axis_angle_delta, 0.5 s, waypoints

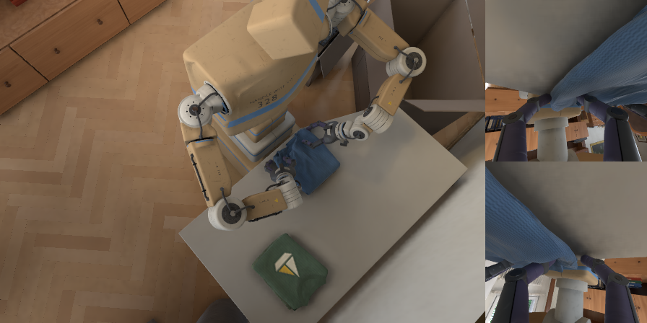R 234 -96 738, -54 41 -74, -50 -86 -11, 39, tips 0 -25 147, 0 31 147. L 232 56 738, -55 -40 -74, 49 -87 10, 40, tips 0 25 146, 0 -31 146. Base. Camera 419 -417 1941, -22 17 -96, 65 76 -2

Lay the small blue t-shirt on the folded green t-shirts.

right position: 0.4 0.7 -0.2; rotation: 0.86 -0.51 0.05 3.4; gripper: 2.1; thumb: 0.0 1.2 -0.1; index: 0.0 -0.7 0.0
left position: 0.4 -0.7 -0.2; rotation: -0.81 -0.58 0.05 3.9; gripper: 1.7; thumb: 0.0 -0.9 0.0; index: 0.0 0.4 0.0
base: 0.0 0.0 0.0
